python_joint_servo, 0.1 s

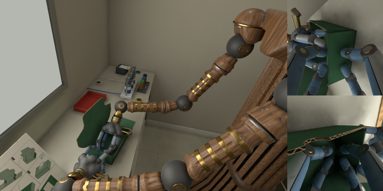R joints -2 20 -14 71 53 -71 -28, 709 106 30, 13 77 -63, 77 32 55, 28, tips 0 -21 179, 27 2 182, 3 26 181, -21 -1 179. L joints 23 37 -23 43 74 -99 -63, 718 155 62, -14 -88 -45, -64 42 -64, 46, tips 0 31 179, 35 -4 180, 4 -34 179, -33 0 180. Torso joints 529. Base. Camera 501 673 846, 4 -83 -56, -98 -13 12
right.servo_j([-0.044, 0.356, -0.252, 1.247, 0.921, -1.240, -0.482])
right.gripper.move(0.028)
right.move_thumb(0.000, -0.021, 0.179)
right.move_index(0.027, 0.002, 0.182)
right.move_middle(0.003, 0.026, 0.181)
right.move_ring(-0.021, -0.001, 0.179)
left.servo_j([0.401, 0.646, -0.395, 0.755, 1.291, -1.722, -1.108])
left.gripper.move(0.046)
left.move_thumb(0.000, 0.031, 0.179)
left.move_index(0.035, -0.004, 0.180)
left.move_middle(0.004, -0.034, 0.179)
left.move_ring(-0.033, 0.000, 0.180)
torso.move(0.529)
base.move(0.000, 0.000, 0.000)

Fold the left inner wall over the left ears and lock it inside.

right.servo_j([-0.047, 0.360, -0.253, 1.239, 0.923, -1.237, -0.479])
right.gripper.move(0.032)
right.move_thumb(0.000, -0.024, 0.180)
right.move_index(0.024, 0.003, 0.181)
right.move_middle(0.002, 0.028, 0.182)
right.move_ring(-0.023, -0.002, 0.180)
left.servo_j([0.394, 0.642, -0.404, 0.748, 1.274, -1.707, -1.108])
left.gripper.move(0.031)
left.move_index(0.021, 0.010, 0.175)
left.move_middle(-0.009, -0.021, 0.175)
left.move_ring(-0.032, 0.000, 0.179)
torso.move(0.528)
